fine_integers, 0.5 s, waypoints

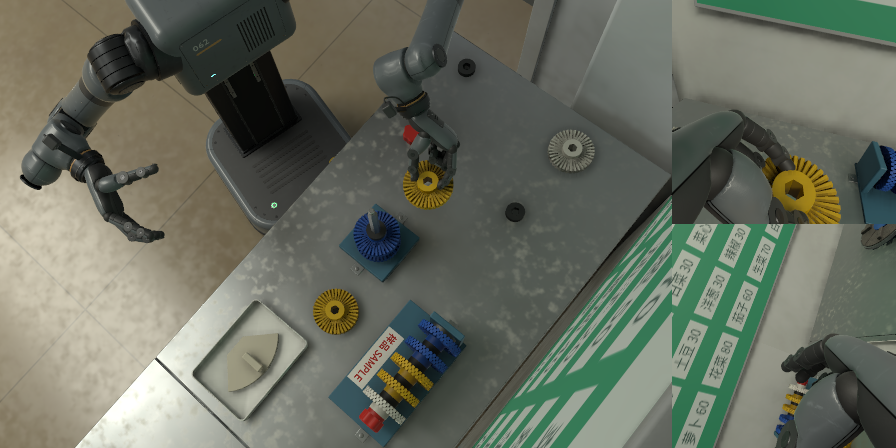R 380 -306 390, 64 77 6, 74 -59 -34, 96, tips 17 -13 122, 29 106 124, 6 107 125, -18 107 121. L 584 160 218, 42 -54 -73, -73 -68 9, 22, tips 16 -18 123, 26 -69 125, 6 -44 65, -13 -41 58. Base. Camera 978 -137 1534, -31 7 -95, 55 82 -12
37973,-30622,39041,-16600,-4558,-14962,9600,1682,-1271,12193,2906,10595,12350,560,10699,12462,-1797,10678,12109,58357,15954,21765,24206,-10076,9001,2191,1632,-1806,12339,2556,-6942,12473,560,-4352,6505,-1336,-4098,5804,0,0,0

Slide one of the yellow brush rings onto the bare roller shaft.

37903,-30686,38981,-16614,-4553,-14942,9600,1682,-1267,12194,2905,10594,12350,560,10698,12462,-1797,10677,12109,57911,6735,28091,22383,-12536,8181,673,1934,-3601,12029,2457,-5152,11974,560,-4347,6486,-1336,-4203,5699,22,1,8
